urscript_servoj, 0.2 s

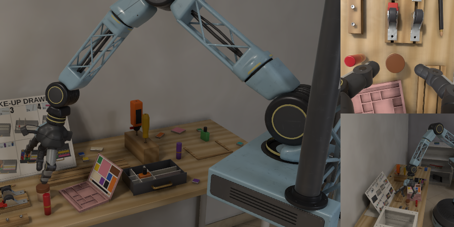R joints -7 50 17 95 -3 24 43, 776 308 109, 15 26 -95, 91 -40 4, 60, tips 0 -43 176, 30 124 157, 0 41 178, -30 122 159. Torso joints 537. Base. Camera -289 972 782, 58 -73 -36, -78 -63 3
servoj([-0.1275, 0.8693, 0.2985, 1.6515, -0.0570, 0.4140, 0.7566])
rq_move(154)
set_thumb([0.000, -0.043, 0.176])
set_index([0.030, 0.124, 0.157])
set_middle([0.000, 0.041, 0.178])
set_ring([-0.030, 0.122, 0.159])
set_torso([0.537])
set_base([0.000, 0.000, 0.0000])

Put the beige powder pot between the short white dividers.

servoj([-0.1255, 0.8811, 0.3012, 1.6479, -0.0561, 0.4012, 0.7530])
rq_move(153)
set_index([0.030, 0.124, 0.158])
set_ring([-0.030, 0.126, 0.156])
set_base([0.000, 0.000, 0.0004])
